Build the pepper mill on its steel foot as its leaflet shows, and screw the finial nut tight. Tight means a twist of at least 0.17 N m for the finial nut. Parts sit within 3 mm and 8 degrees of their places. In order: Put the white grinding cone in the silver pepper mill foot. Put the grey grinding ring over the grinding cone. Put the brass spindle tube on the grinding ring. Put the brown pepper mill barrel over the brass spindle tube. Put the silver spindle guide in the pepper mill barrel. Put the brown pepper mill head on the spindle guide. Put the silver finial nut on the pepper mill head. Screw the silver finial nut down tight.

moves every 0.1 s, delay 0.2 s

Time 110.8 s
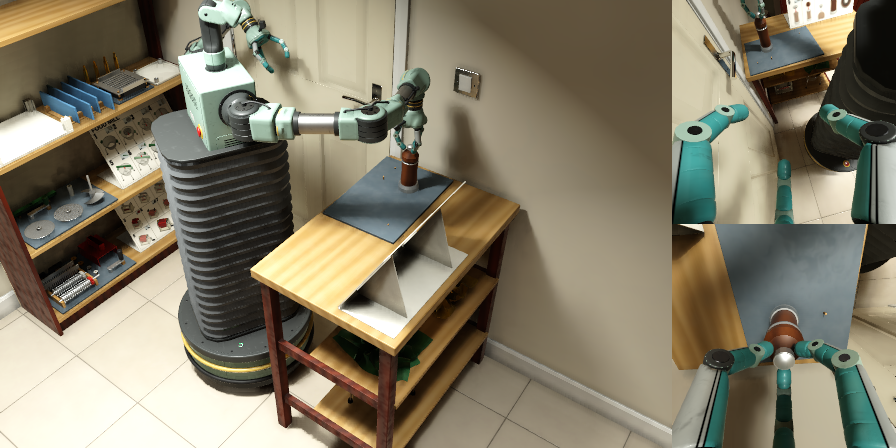C539 R564798711500600499440500580029t500477646i520511646m481511646e526740652 L445765805554564445450471418090t500553647i546474647m454474647e365777847

R499498498500430500500
R499498499500430500500
R499498499500431501500
R499499499500431500500
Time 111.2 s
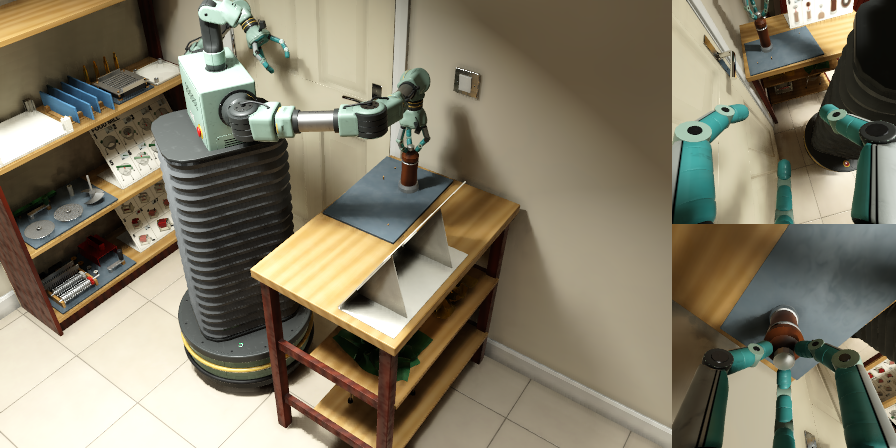C539 R564798711500600499402500522030t500477646i520511646m480511646e526736652 L445765805554564445450471418090t500553647i546474647m454474647e365777847

R499499499501431500500
R499499499501430500500
R500499498500430500500
R500499498500430500500
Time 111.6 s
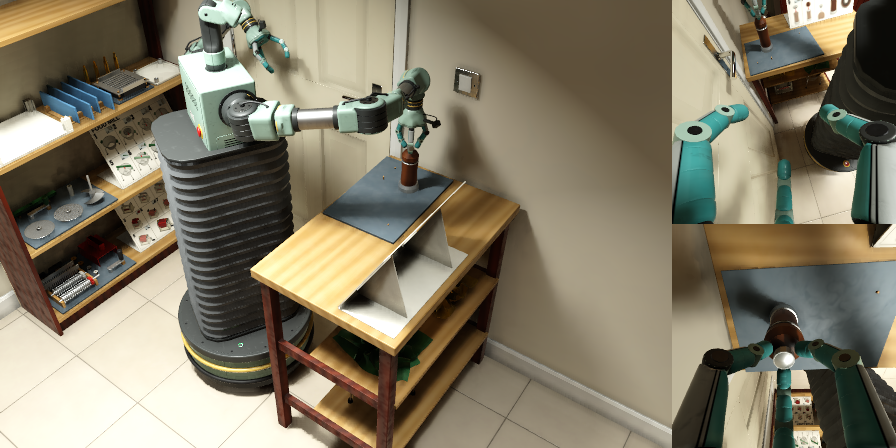C539 R564798711500600500423500437030t500477646i520511646m480511646e526733652 L445765805554564445450471418090t500553647i546474647m454474647e365777847

R499498499500430500500
R499499499500430501500
R499498499500431500500
R500499499500431500500
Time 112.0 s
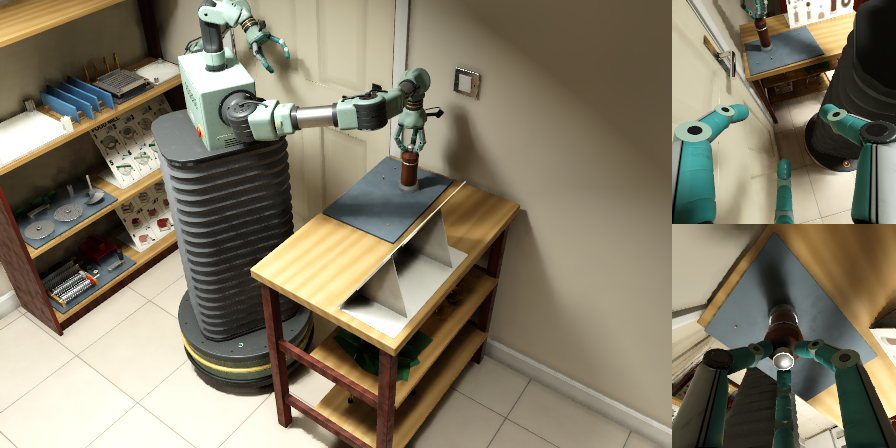C539 R564798711500600499483499401030t500477646i520511646m480511646e525731653 L445765805554564445450471418090t500553647i546474647m454474647e365777847

R499499498501431500500
R499499499500430501500
R499498498500430501500
R499499499500430500500
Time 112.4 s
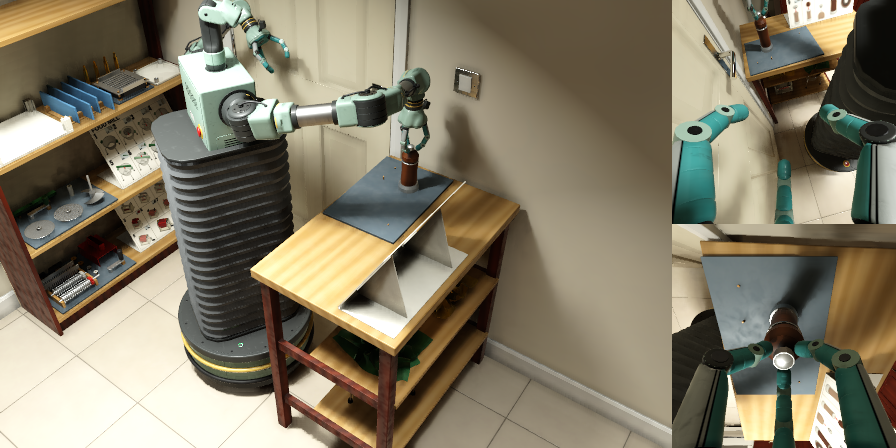C539 R564798711500600500567500426030t500477646i520511646m480511646e525729653 L445765805554564445450471418090t500553647i546474647m454474647e365777847

R499499499501432500500
R499499499501441500500
R499498499500454500500
R499499499500472500500
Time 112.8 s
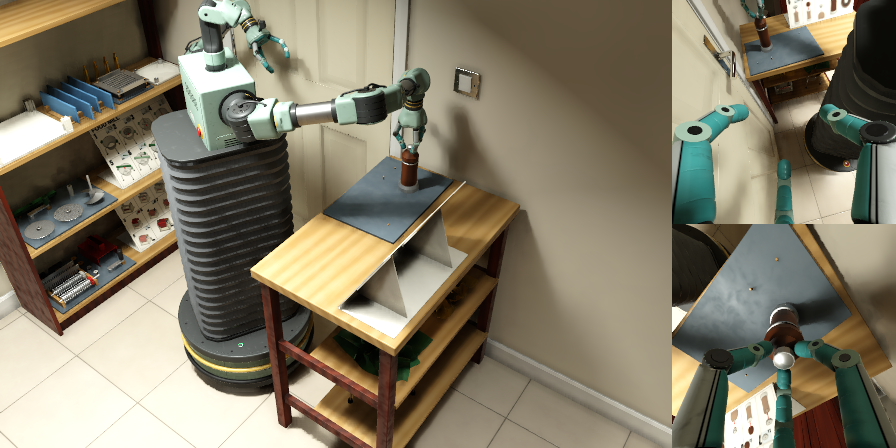C539 R564798711500600500599500484030t500477646i520511646m480511646e525727653 L445765805554564445450471418090t500553647i546474647m454474647e365777847

R499499499
hold
R500499499500499500500
hold
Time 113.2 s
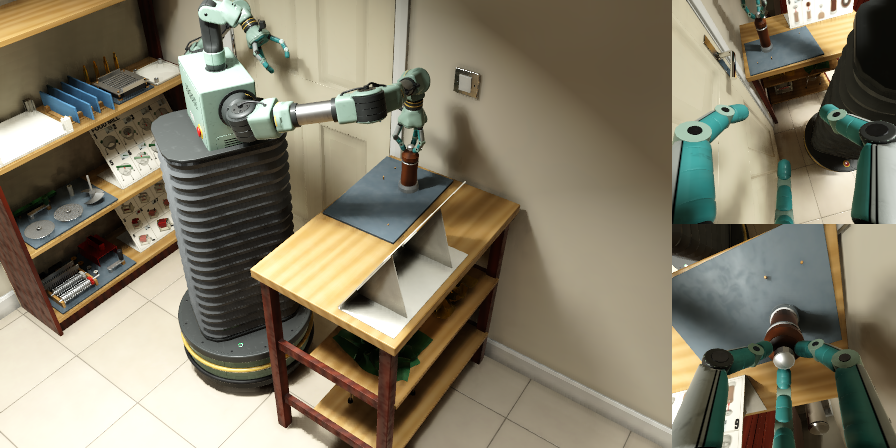C539 R564798711500600500600500509030t500477646i520511646m480511646e525727653 L445765805554564445450471418090t500553647i546474647m454474647e365777847

R499499499
Rt500505500i496498500m503498500
R499498499
R499498499500501500500
Rt500505500i496498500m503498500
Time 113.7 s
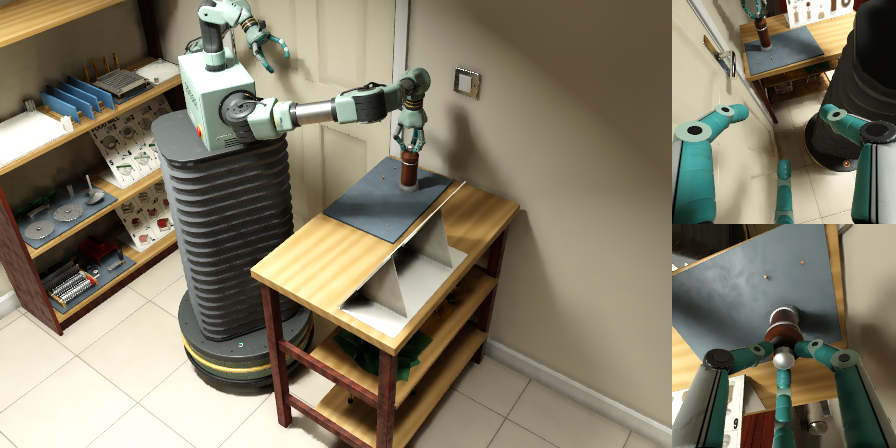C539 R564798711500600500600500509024t500480646i517510646m482510646e525727654 L445765805554564445450471418090t500553647i546474647m454474647e365777847

R499498499500502500500t500499500i500499500m504498500
Rt500503499i496498499m503498499
R500498498500503500500t500510495i487492493m512493494
R499499499500505500500t500515493i482490490m516491490
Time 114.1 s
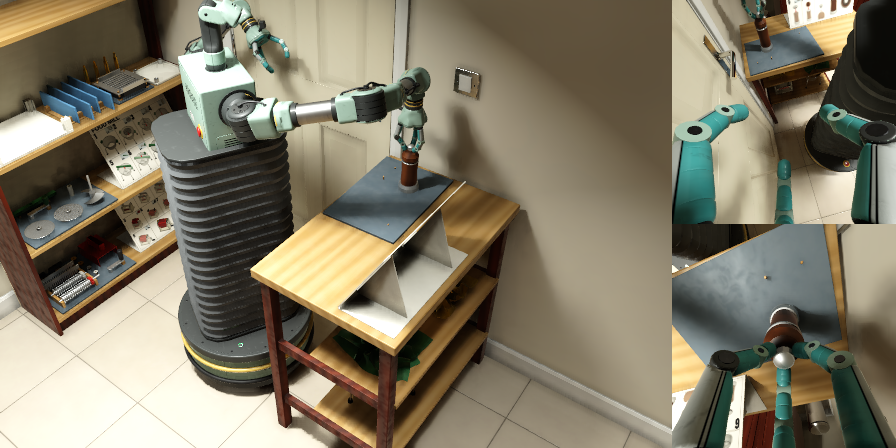C539 R564798711500600500600500507022t500481647i516509647m484509647e525726654 L445765805554564445450471418090t500553647i546474647m454474647e365777847

R499499499500516500500
R499499499500532500500
R499499499500549500500
R499499499500561499500m514491492
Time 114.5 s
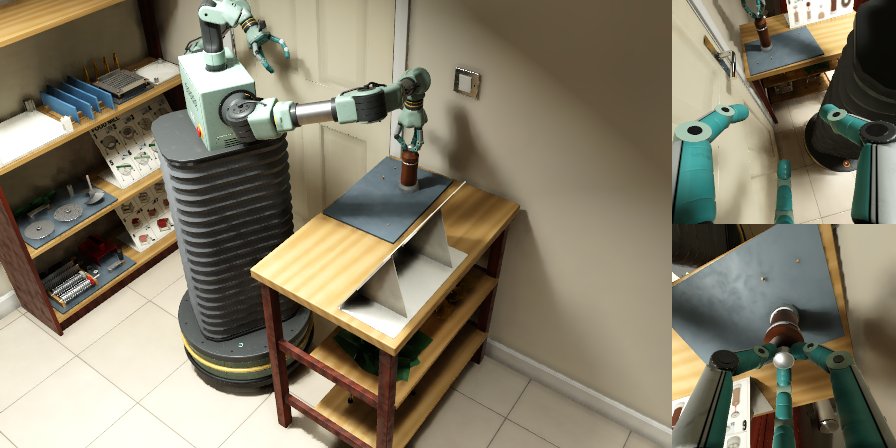C539 R564798711499600499599500484019t500482646i515508646m485509646e525727654 L445765805554564445450471418090t500553647i546474647m454474647e365777847

R499499499500568499500
R499499499500570499500t500515493i481491489m516489490
R499499499500571500500t500517491i479489487m518488488
R500499499500571500500t500518490i477488485m520486486
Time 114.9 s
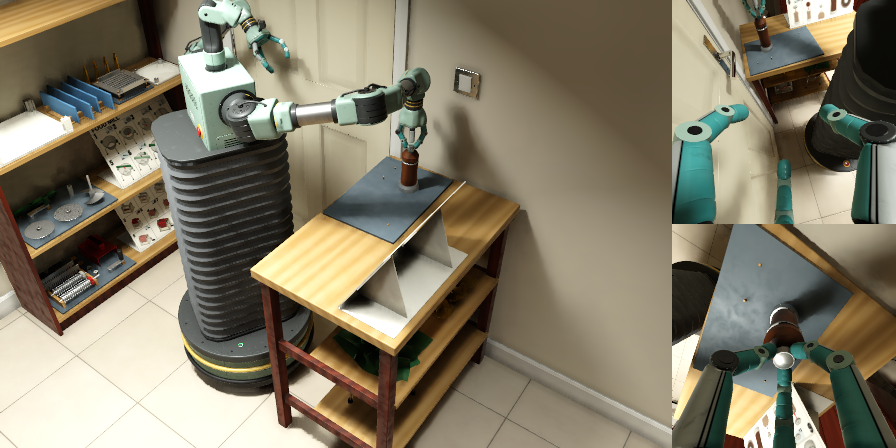C539 R564798711500600500560500420018t500483646i515508646m485509646e525728653 L445765805554564445450471418090t500553647i546474647m454474647e365777847

R500499499500572500500
R500499499500572499500
R499499498500572499500t500517491
R499499498500571500500
